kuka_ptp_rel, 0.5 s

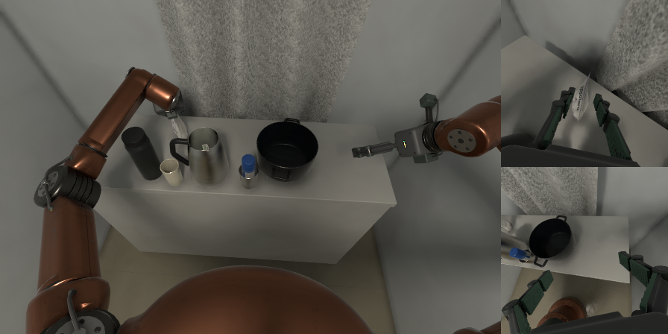R joints 45 83 -19 110 -93 77 16, 563 -318 293, 54 21 -82, 36 -93 0, 138. L joints 63 48 -37 67 -139 77 44, 815 350 152, 58 22 -79, 36 -93 0, 46. Torso joints 473. Camera 76 5 848, 58 4 -81, 6 -100 0

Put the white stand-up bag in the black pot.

R: PTP_REL {A1 0.06, A2 -0.06, A3 -0.06, A4 -0.05, A5 -0.04, A6 0.03, A7 -0.01}
L: PTP_REL {A1 -0.07, A2 -0.46, A3 -0.11, A4 -1.31, A5 -0.19, A6 -1.18, A7 -0.48}
L: GRIP(0.0)
